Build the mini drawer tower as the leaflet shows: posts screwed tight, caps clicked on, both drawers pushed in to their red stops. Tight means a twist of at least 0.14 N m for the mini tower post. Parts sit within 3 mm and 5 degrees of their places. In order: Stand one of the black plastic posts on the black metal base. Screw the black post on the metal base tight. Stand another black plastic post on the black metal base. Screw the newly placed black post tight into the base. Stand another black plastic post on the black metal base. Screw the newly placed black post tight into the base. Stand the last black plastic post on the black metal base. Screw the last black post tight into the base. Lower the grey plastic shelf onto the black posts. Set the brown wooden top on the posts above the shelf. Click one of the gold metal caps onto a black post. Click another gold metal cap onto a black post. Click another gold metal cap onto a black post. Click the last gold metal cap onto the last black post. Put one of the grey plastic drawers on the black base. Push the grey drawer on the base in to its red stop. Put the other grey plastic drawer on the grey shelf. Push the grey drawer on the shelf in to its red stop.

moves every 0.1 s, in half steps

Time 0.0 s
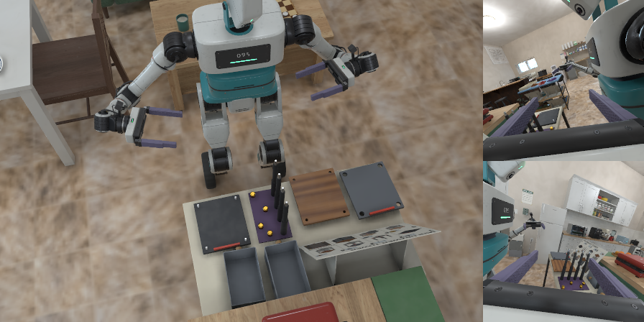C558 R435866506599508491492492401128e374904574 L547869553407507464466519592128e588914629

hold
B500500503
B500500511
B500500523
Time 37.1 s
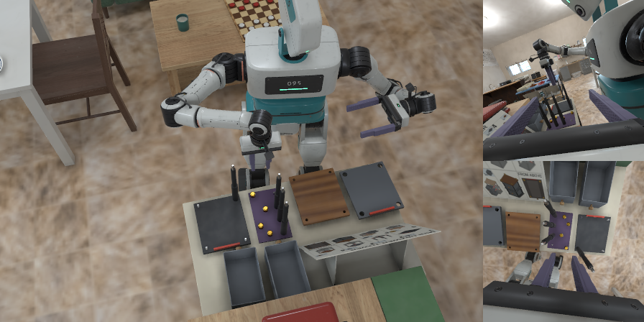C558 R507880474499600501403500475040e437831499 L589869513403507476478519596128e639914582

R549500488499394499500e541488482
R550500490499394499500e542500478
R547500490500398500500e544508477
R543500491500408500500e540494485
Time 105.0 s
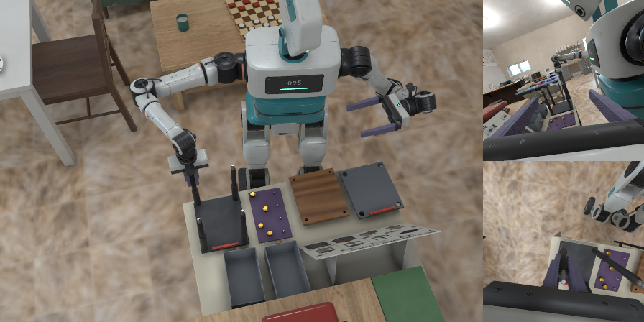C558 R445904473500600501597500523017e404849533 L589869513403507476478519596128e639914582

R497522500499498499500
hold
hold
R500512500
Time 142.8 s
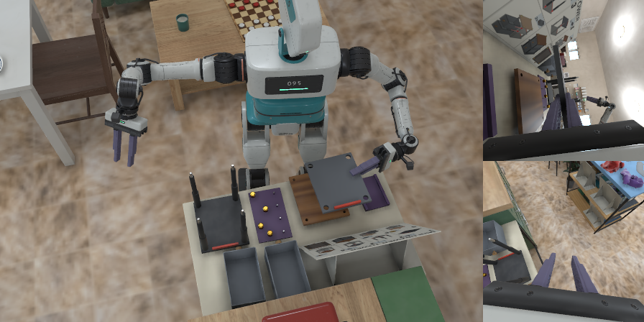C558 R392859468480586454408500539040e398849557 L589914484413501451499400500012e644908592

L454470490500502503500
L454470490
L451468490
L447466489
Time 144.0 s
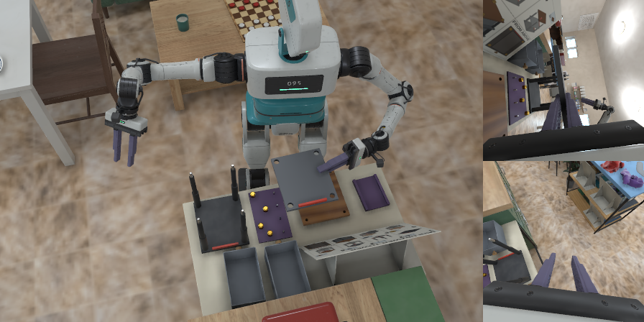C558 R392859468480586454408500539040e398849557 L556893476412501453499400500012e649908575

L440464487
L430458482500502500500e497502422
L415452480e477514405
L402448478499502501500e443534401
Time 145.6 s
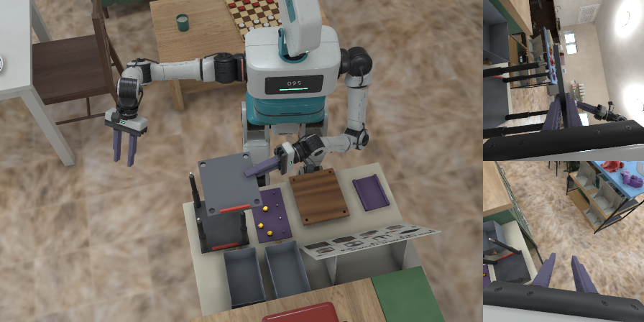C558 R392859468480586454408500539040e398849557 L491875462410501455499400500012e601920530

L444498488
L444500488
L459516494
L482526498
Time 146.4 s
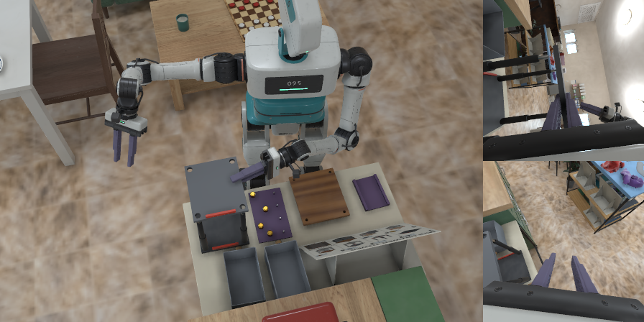C558 R392859468481586454408500539040e398849557 L481880460410501455499400500012e591919529

L500508500500502503500
L500518500
L500524500
L500524500499500501500
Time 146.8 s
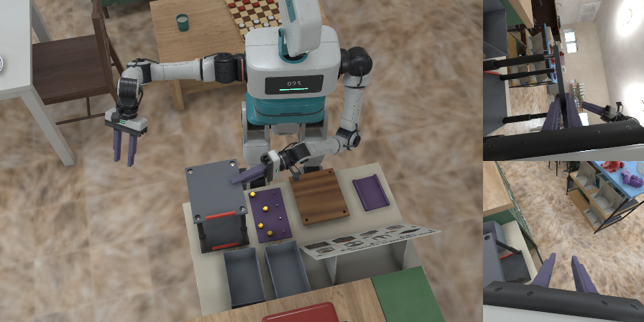C558 R392859468481586454408500539040e398849557 L480884460410500456500400500012e593920530

L500526500e518502502
L500530500
L500528500
L501528501
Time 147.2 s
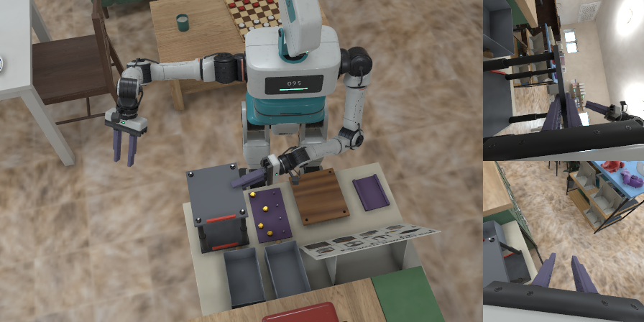C558 R392859468481586454408500539040e398849557 L480890460410500456500400500012e596920531

L501530501
L500534500
L500542500
L500552500
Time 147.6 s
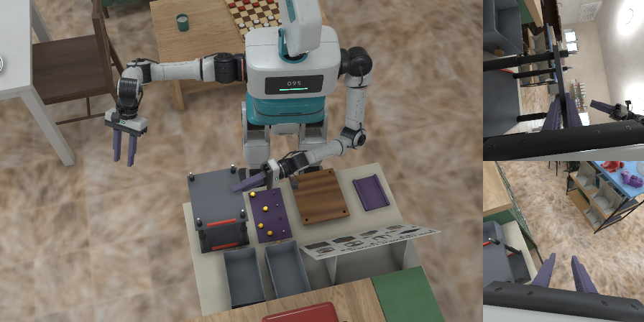C558 R392859468481586454408500539040e398849557 L480899460410500456500400500012e599921532

L500556500
L500556500e528490486
L500556500
L500554500
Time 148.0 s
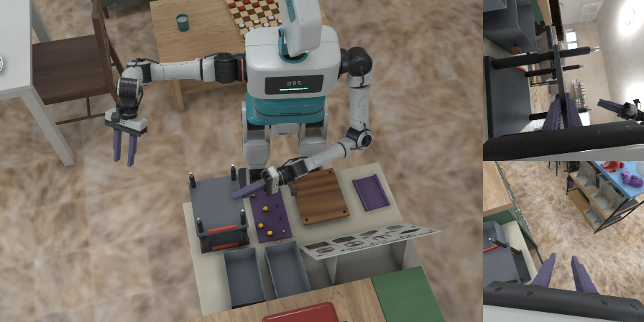C558 R392859468481586454408500539040e398849557 L480912460410500456500400500012e604919530

L500544500
L501532501
L501522501
L500516500
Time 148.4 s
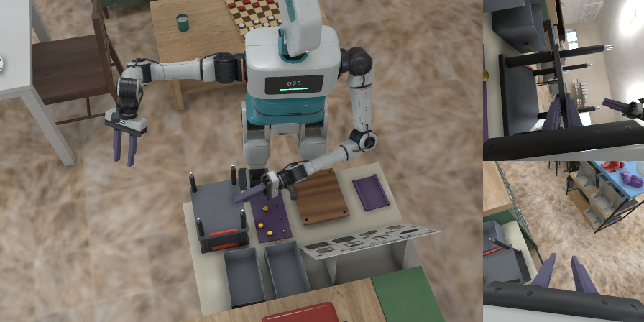C558 R392859468481586454408500539040e398849557 L481919460410500456500400500012e607917526

L500508500
hold
hold
hold
L499500501500500500517
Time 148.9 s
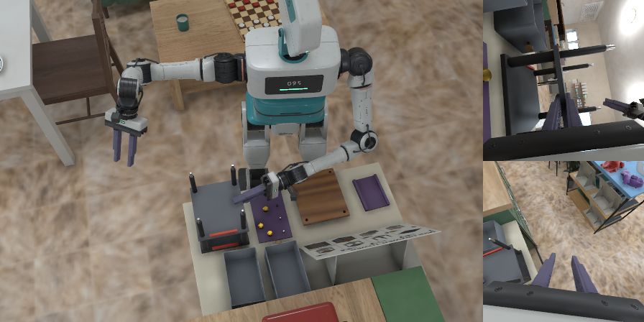C558 R392859468481586454408500539040e398849557 L481920460410500456500400500012e608916525

hold
hold
hold
hold
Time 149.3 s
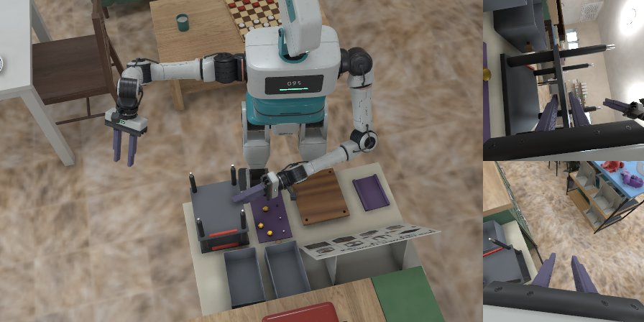C558 R392859469481586454408500539040e398849557 L480920460410500456500400500029e607916525

hold
R511502503501498499500 L510500505
R531504507502496493500 L526500511
R557504513502494485500 L546500521
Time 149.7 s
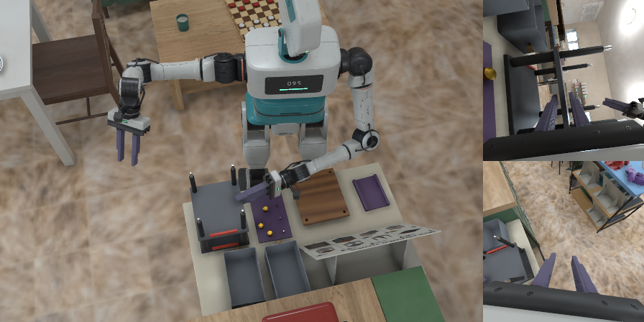C558 R396860470485587454407504537040e398849557 L484920462410500456500400500029e610916527

R585506517503490479500 L564500529499500499500
R606510523503486473500 L573494521494504487500
R620510526504484469500 L575482500485508468500e571472498
R626510527505484466500 L575474481477512453500e567452470
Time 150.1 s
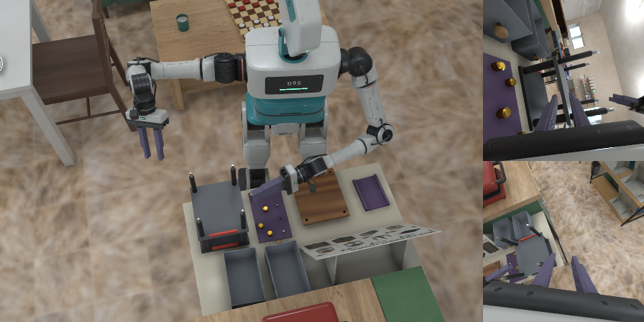C558 R420862475507589456406522528040e398850559 L500917464410512459484402508029e624915532

R629508527505484466500 L574470469472514445500e564430445
R627508528503484468500 L573468464470514443500e556412434
R627508528503484468500 L573466461471514440500e549402435
R629508530505482466500 L576466462471514440500e537400440
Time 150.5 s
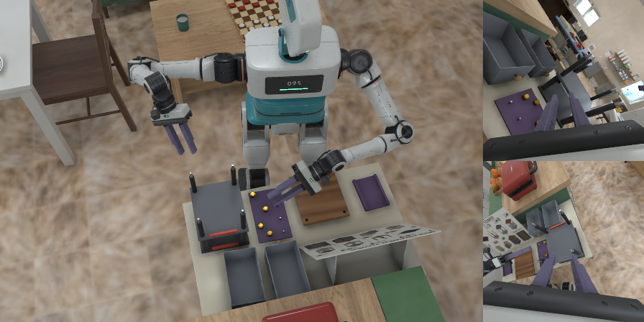C558 R448864481533586460411543518040e398851561 L517910457417542462446422532029e637897519

R629508530505482466500 L577466460471514440500
R627506528505482466500 L577466460473514441500
R626504529503484465500 L577464460473514441500
R626504529503484465500 L579464459472514442500
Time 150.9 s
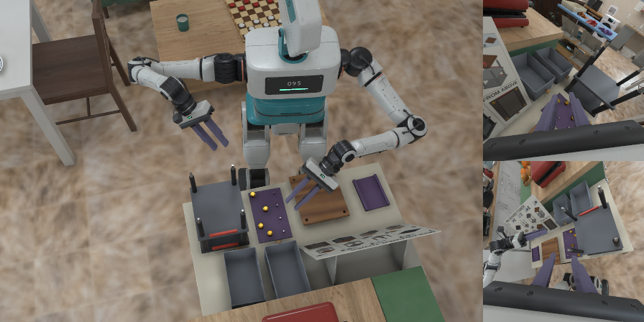C558 R473865487554577467421560511040e398851561 L532903449435564459425456550029e641877509

R626504529505482466500 L577464460472512442500
R627502531505482466500 L567468464476510449500
R626502529503484465500 L550476472482508462500
R624502531502484466500 L531486483490504477500
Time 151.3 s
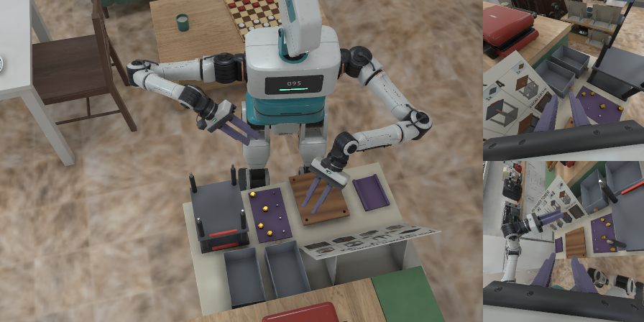C558 R503866494577560479439579503040e398850557 L547896441459576450421498561029e641864505

R624502531502484466500 L513494494
R624500531503484465500e510482440 Le499498499
R623500529505484466500
R622500528503484468500
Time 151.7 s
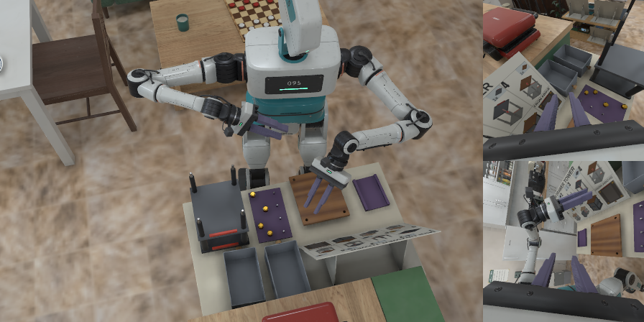C558 R530866501591540492460592500040e401846543 L548896441461577449421500561029e641863505

R620502529502484466500
R619500530502486466500
R620500532502486466500
R615502529502486469500
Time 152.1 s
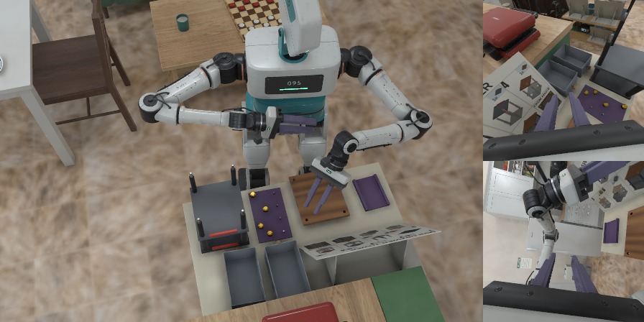C558 R553867507598519502481598499040e413849517 L548896441461577449421500561029e641863505

R605502527503488470500
R584498522503490476500
R560498516501492483500
R536500508501496489500
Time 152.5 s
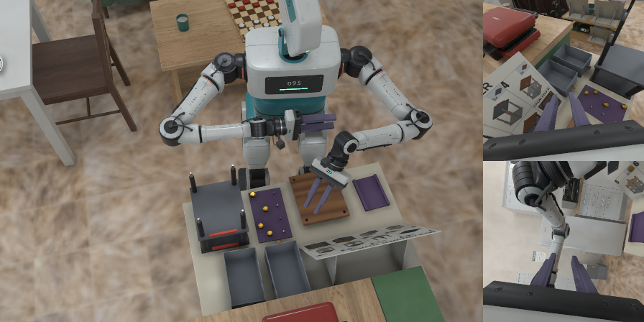C558 R573867513599501511499600501040e430862501 L548896441461577449421500561029e641863505

hold
R503500500499500499500
hold
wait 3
L500502500
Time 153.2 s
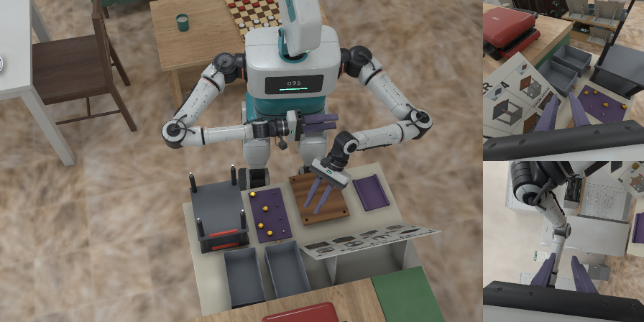C558 R574867513599500512500600500040e432865500 L548896441460577449421500561029e641863505

hold
hold
hold
B498500497
B491500487
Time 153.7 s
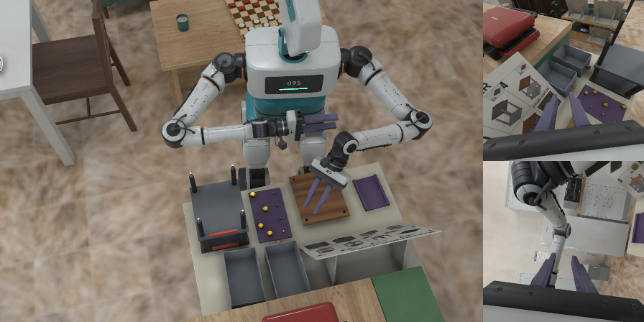C558 R573867513599500511500600500040e431865501 L547896441460577450421500562029e641863505

B481500472
R497498503 L497498503 B471501458
L496498504499502499500 B464502446
R499500501500502500500 B458503437
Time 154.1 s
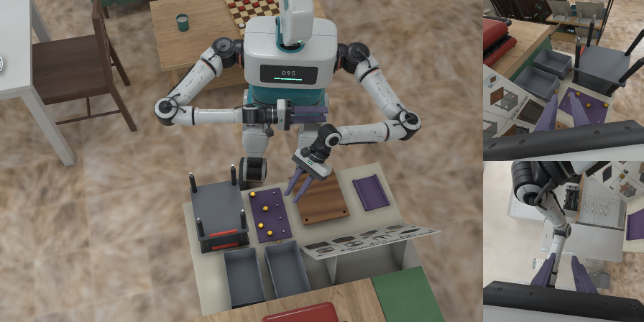C558 R564867521600500497500600500040e423865525 L528896454453577456431500573029e631863504

L499498501 B454503432
L499498501 B452503429
B452503429
B455503432
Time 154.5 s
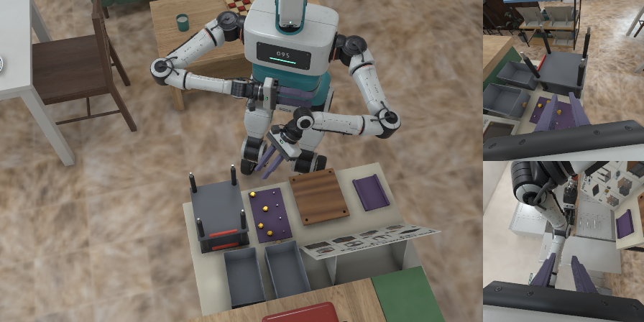C558 R553867538597500475500600500040e416864571 L503896480445577467449500586029e614863506

B459502439
B466502448
B474501460
L502500496501500501500 B483501474
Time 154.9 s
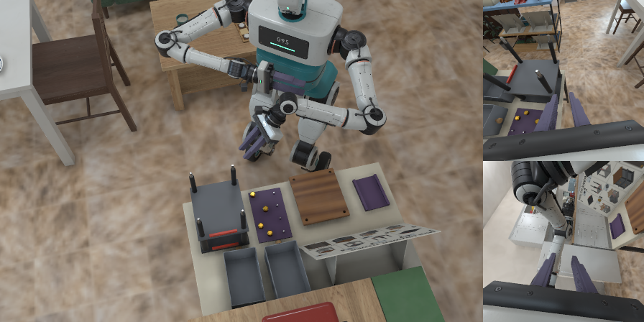C558 R547867550592500461500600500040e417864607 L489896500441577475462501592029e602863510

L502502496 B492500488
R503500497500498500500 L503502497 B505500491
B522500481
R496502496 B537499466
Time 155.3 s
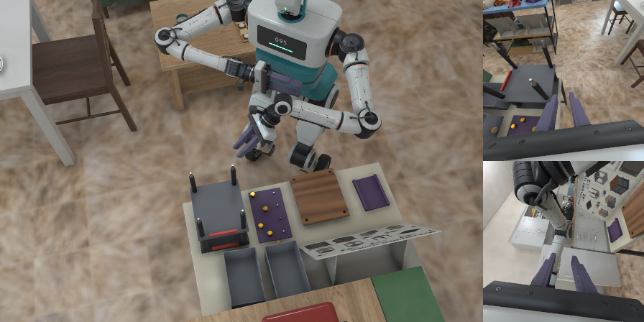C558 R542867546590500457500600500040e416865611 L482896498439576478466500594029e597863506

B548498455
L494502500 B551497451
B548498454
B539499463
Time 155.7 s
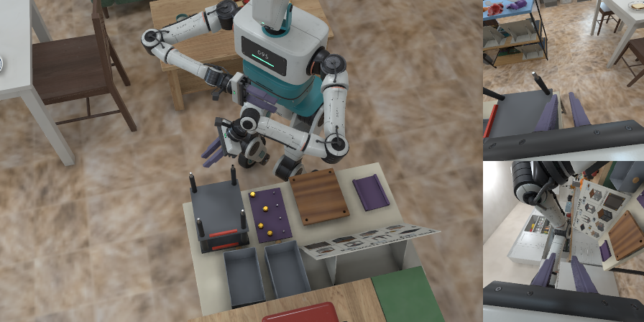C558 R518867528583500445500600500040e404866611 L452896490437577487480500598029e568863482

L504498502 B524499476
hold
L505496503
hold
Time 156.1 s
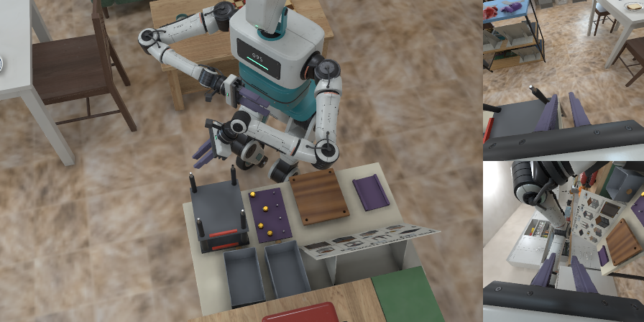C558 R514867526582500442500600500040e400866612 L447896490437576489483500599029e559863476

hold
R499500499
hold
hold
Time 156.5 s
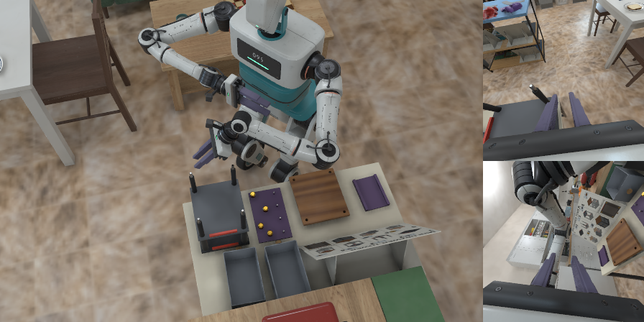C558 R514867526582500442500600500040e400865612 L447896490436576489483500599029e559863476

hold
R503514497512500492500 L516490494501496499500
R509528495526500482497 L533478486500492497500
R515542489540500472500 L552464477502488496500
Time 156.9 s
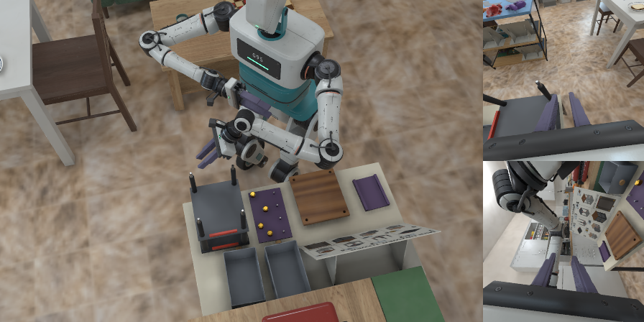C558 R516871525582500442510599514040e401868611 L452893488438577487479500598029e562862475

R516552488549500464500 L568452471503484495500
R516558488554500462500 L584444465503482492500
R519560488556500461500 L591440464502480490500
R518560487556500461500 L594438464503478492500
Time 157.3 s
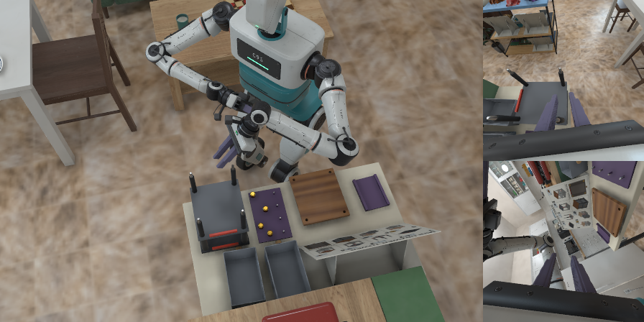C558 R520884523582499443537578551037e406881609 L470880480444581480465499594029e573855475

R518560487556500461497 L595438463505478490500
R518560487556500461500 L594438461505478490500
R518560487556502461500 L593438463505478490500
R519560488554500462500 L587442465502480490500
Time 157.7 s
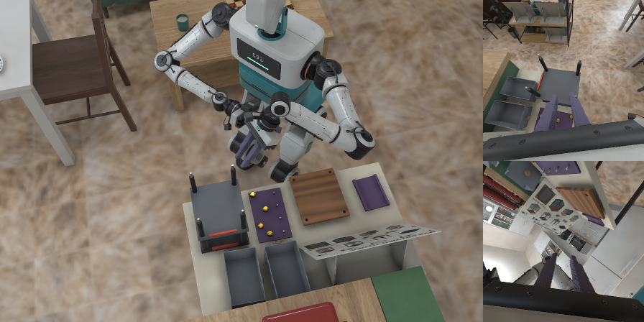C558 R524897520581499442555535576034e412893610 L491867472453584474450499586029e585848476

R519560488556500463497 L577450469503484492500
R516560488557500462500 L557462476502488493500
R518560487556500461500 L538476485502490496500
R518560487556500461500 L519488494
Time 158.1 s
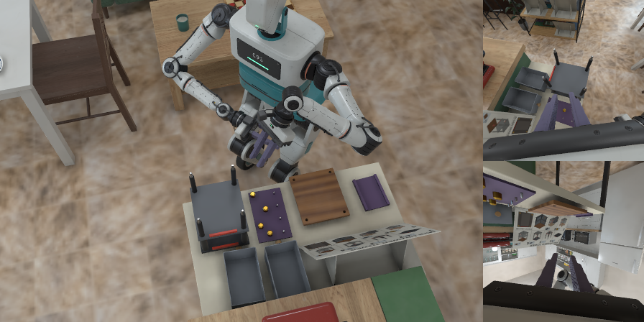C558 R527909517581499442558490581031e419902609 L502860468458586472443500582029e590845478

R518558487556500461497
R518560487554500462500
R516560488554500462500e533528498 L499500499
R519560488556500461500
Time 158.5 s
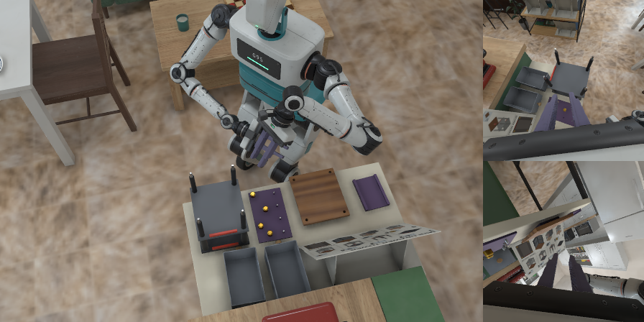C558 R532923514581499442544436563028e426909608 L502859468459587471442500582029e591845478

R519560488556500461500
R518560487556500463500
R518560487556500463496
R518558487554500462500
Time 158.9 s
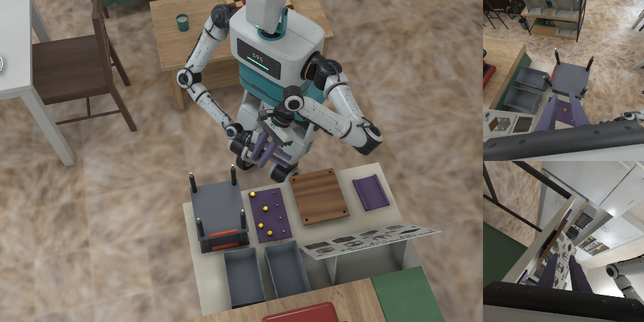C558 R536937511581500442520406528027e433912605 L502859468459587471442500582029e591845478

R516556488553500463500
R513544491541500471500
R509530495528500480500
R504516499516500491500
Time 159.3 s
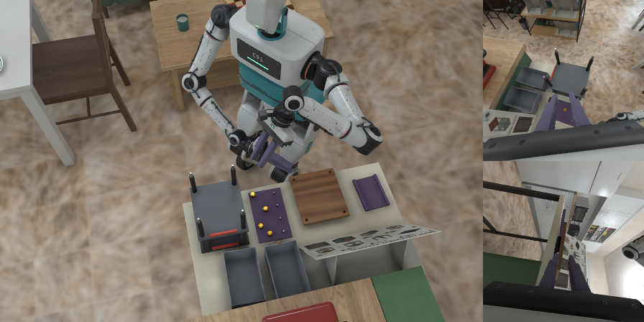C558 R538945510581500442500400501024e439914601 L502859468459587471442500582029e591845478

R501506499
hold
R500500500
hold
hold
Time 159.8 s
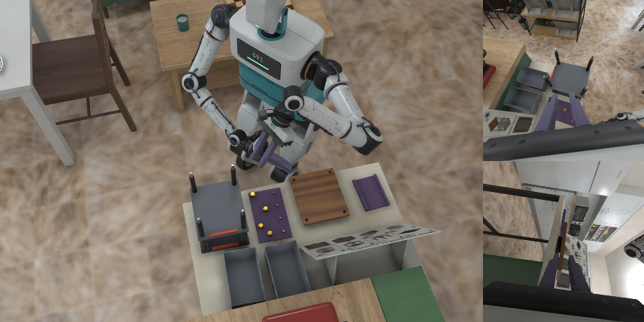C558 R538945510581500442500400500024e439914600 L502859468459587471443500582029e591845478

R513500491
R525502483
R532502476
R535500474
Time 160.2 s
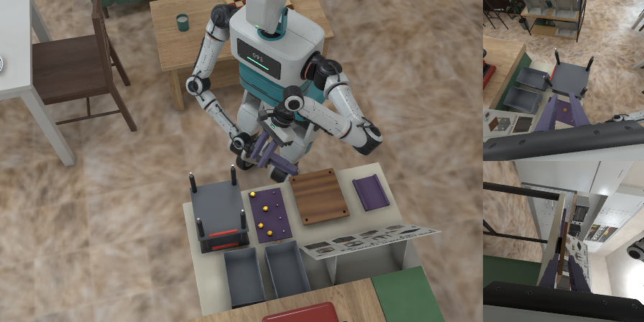C558 R544945506582500442500400500024e443914597 L502859468459587471442500582029e591845478

R538500474500502500500
R537500475
R531500478
R524500481500500500500
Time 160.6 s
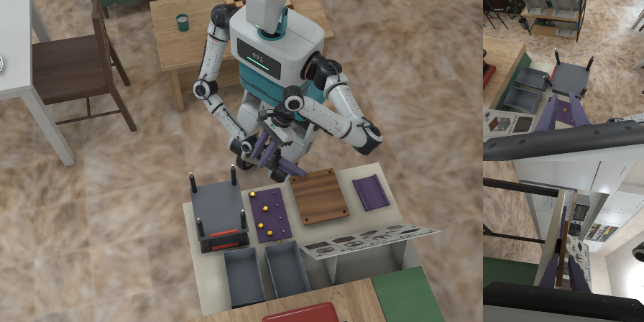C558 R551945500581500442500400500024e451915592 L502859468459587471442500582029e591845478

R515500489
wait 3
R500500500500500500476
hold
hold
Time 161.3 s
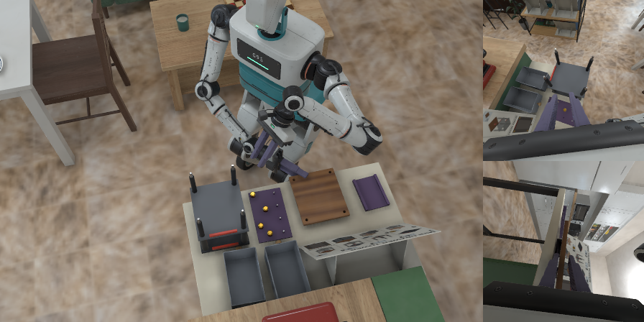C558 R553945499581500442500400500024e453915590 L502859468459587471443500582029e591845478

hold
hold
R500498500
hold
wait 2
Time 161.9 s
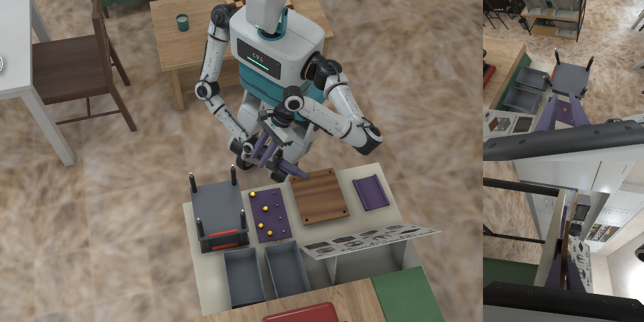C558 R553946499581501442500400499012e452915590 L502859467459587471442500582029e591845478

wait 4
R501496501
hold
hold
hold
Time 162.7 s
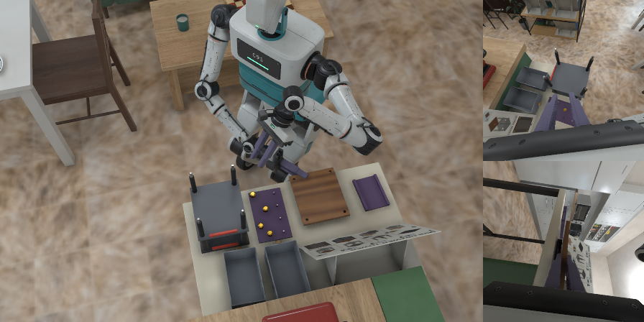C558 R553946500581501442500400499012e452915590 L502859467459587471442500582029e591845478

R500478500
R497456500
R485440498
R471438494
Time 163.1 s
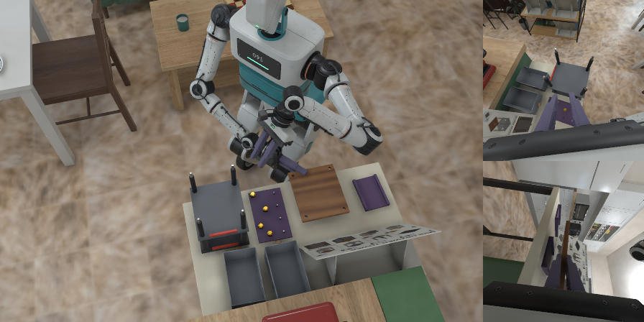C558 R551936499581502441501400499012e447913590 L502859468459587471443500582029e591845478

R466440493
R466446493
R464450490
R461448489
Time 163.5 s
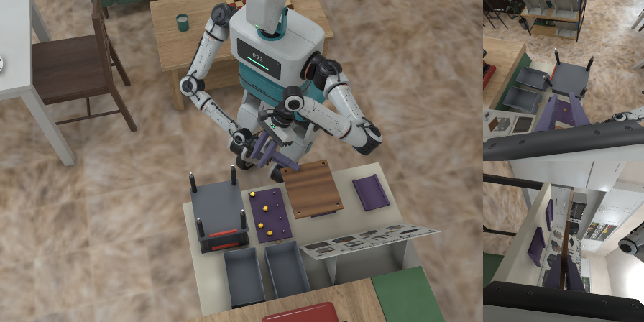C558 R543925497581501442501400499012e438906589 L502859467459587471443500582029e591845478

R459448491
R461446492
R464448492
R465450491
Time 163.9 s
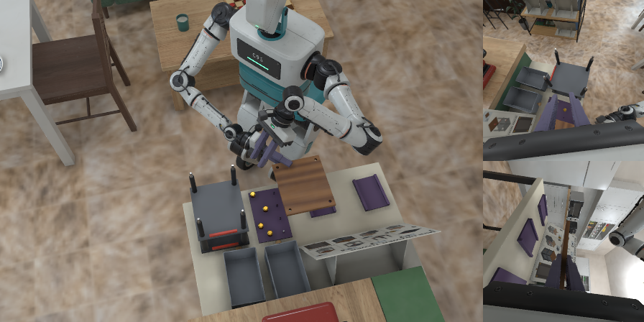C558 R534914495581501442501400499012e429898587 L502859467459587471443500582029e591845478

R464452490497502500500
R462452491
R459446491
R452438489497500497500
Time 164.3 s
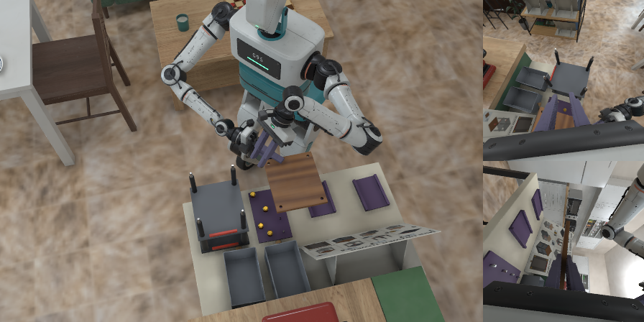C558 R525903493581502441501400499012e421889587 L502859467459587471442500582029e591845478

R441428486
R430418485
R420414480e460422512
R416418478e465422515
